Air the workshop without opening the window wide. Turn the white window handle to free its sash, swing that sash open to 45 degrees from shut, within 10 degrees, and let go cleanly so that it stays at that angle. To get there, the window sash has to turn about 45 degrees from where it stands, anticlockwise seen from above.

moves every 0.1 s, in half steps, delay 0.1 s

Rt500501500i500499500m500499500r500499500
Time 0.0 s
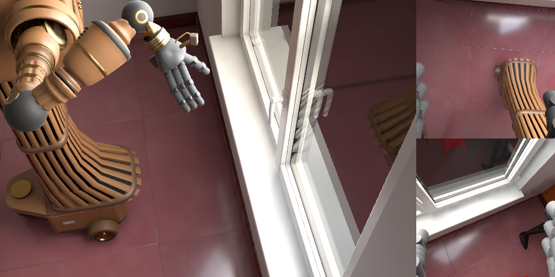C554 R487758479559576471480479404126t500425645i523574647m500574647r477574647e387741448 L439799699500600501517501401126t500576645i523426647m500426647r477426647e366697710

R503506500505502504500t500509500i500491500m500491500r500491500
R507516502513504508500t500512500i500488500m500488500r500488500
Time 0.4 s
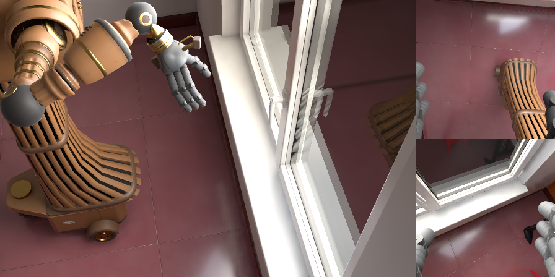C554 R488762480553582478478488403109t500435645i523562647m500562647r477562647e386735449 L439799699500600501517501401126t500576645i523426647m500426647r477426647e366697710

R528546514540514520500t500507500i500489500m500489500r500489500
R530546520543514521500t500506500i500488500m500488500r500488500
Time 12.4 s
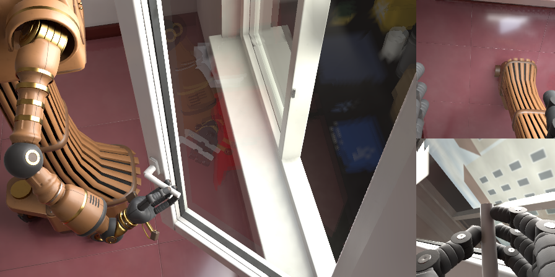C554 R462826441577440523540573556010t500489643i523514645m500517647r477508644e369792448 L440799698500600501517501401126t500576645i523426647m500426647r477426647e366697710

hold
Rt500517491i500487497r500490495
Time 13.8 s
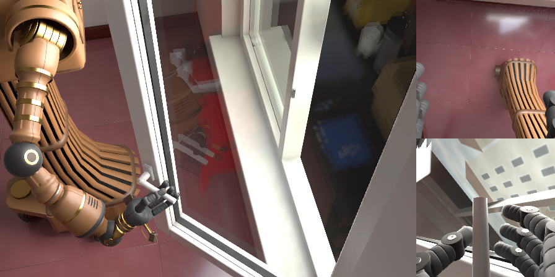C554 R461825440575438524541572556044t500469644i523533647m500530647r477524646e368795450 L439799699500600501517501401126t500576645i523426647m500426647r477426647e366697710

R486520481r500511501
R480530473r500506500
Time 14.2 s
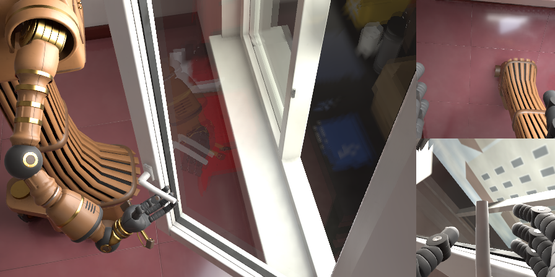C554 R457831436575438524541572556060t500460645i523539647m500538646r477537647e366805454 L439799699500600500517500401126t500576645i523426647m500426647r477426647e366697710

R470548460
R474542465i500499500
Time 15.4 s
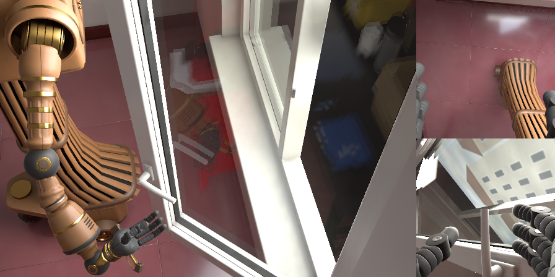C554 R450843425576439523541572556060t500460645i523538647m500538646r477538646e371818462 L439799699500600501517501401126t500576645i523426647m500426647r477426647e366697710

hold
hold
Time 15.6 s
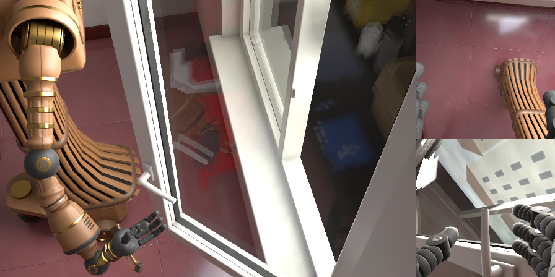C554 R450843425576439523541572556060t500460645i523538647m500538646r477538646e371818462 L439799699500600501517501401126t500576645i523426647m500426647r477426647e366697710

hold
hold
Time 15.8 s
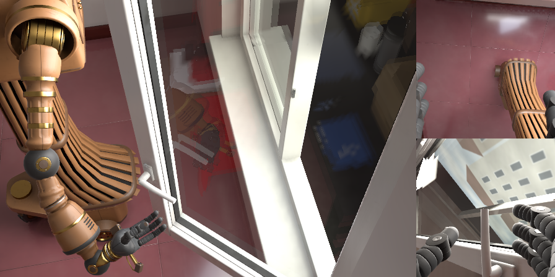C554 R450843425576439523541572556060t500460645i523538647m500538646r477538646e371818462 L439799699500600501517501401126t500576645i523426647m500426647r477426647e366697710

done
